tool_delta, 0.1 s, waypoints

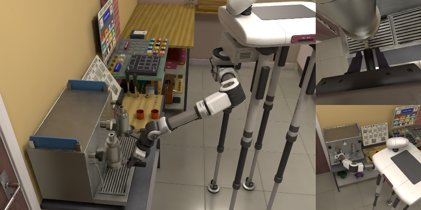R -131 1038 1021, -49 87 3, 10 3 99, 36. Base. Camera 1211, 0 57 82, 100 0 0

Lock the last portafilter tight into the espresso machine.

R508502484500500500500 B500500500
